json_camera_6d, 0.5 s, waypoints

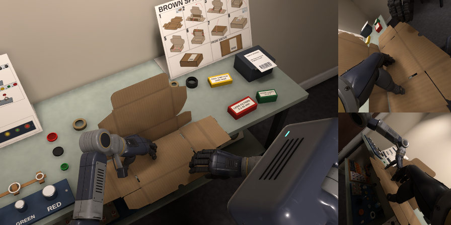R 99 188 1040, -58 29 76, -80 -40 -45, 49, tips 15 14 125, 21 79 126, 4 78 126, -12 79 122, -28 83 109. L -98 165 1102, -2 58 81, -86 40 -31, 89, tips 14 5 124, 21 -99 126, 4 -98 125, -12 -99 122, -28 -98 106. Base. Camera 1758, -2 -65 -76
{"right": {"position": [0.099, 0.188, 1.040], "rotation": [-0.175, 0.871, -0.459, -0.797, -0.399, -0.454], "gripper": 0.049, "thumb": [0.015, 0.014, 0.125], "index": [0.021, 0.079, 0.126], "middle": [0.004, 0.078, 0.126], "ring": [-0.012, 0.079, 0.122], "little": [-0.028, 0.083, 0.109]}, "left": {"position": [-0.098, 0.165, 1.102], "rotation": [0.503, 0.708, -0.495, -0.864, 0.400, -0.306], "gripper": 0.089, "thumb": [0.014, 0.005, 0.124], "index": [0.021, -0.099, 0.126], "middle": [0.004, -0.098, 0.125], "ring": [-0.012, -0.099, 0.122], "little": [-0.028, -0.098, 0.106]}, "base": [0.000, 0.000, 0.000]}

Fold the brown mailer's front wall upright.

{"right": {"position": [0.090, 0.212, 1.076], "rotation": [-0.165, 0.878, -0.450, -0.802, -0.385, -0.457], "gripper": 0.036, "thumb": [0.015, 0.019, 0.125], "index": [0.021, 0.074, 0.126], "middle": [0.004, 0.076, 0.125], "ring": [-0.012, 0.077, 0.122], "little": [-0.028, 0.080, 0.109]}, "left": {"position": [-0.098, 0.174, 1.111], "rotation": [0.500, 0.704, -0.504, -0.866, 0.391, -0.313], "gripper": 0.088, "thumb": [0.016, 0.005, 0.124], "index": [0.021, -0.098, 0.126], "middle": [0.005, -0.100, 0.126], "ring": [-0.012, -0.099, 0.122], "little": [-0.028, -0.099, 0.105]}, "base": [0.000, 0.000, 0.000]}
